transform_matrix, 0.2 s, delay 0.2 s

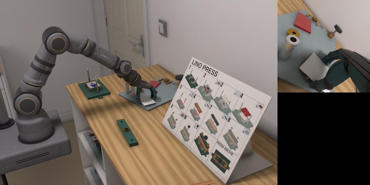R 570 16 972, 0 0 -100, 100 0 0, 54, tips 13 6 105, 20 73 105, 6 73 105. Base. Camera 38 -1215 1652, 34 84 -43, 91 -40 -7
matrix: -0.005 1.000 0.000 0.570 1.000 0.005 -0.004 0.016 -0.004 0.000 -1.000 0.972; gripper: 0.054; thumb: 0.013 0.006 0.105; index: 0.020 0.073 0.105; middle: 0.006 0.073 0.105
base: 0.000 0.000 0.000

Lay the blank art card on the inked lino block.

matrix: -0.005 1.000 0.000 0.563 1.000 0.005 -0.004 0.021 -0.004 0.000 -1.000 1.009; gripper: 0.039; thumb: 0.013 0.010 0.105; index: 0.020 0.071 0.105; middle: 0.006 0.069 0.105
